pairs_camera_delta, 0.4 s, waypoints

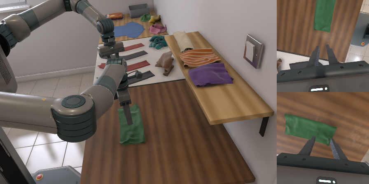R -46 113 1011, 15 81 57, 23 54 -81, 61. L -116 -98 1226, 19 89 42, -90 33 -29, 28. Base. Camera 1528, -11 -82 -56

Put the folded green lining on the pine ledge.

R: position x=+7 y=+1 z=+88 rotation rx=+0.1 ry=+3.5 rz=+5.4 | L: position x=+0 y=+0 z=+0 | base forward=+0 left=+0 turn_left=+0.0
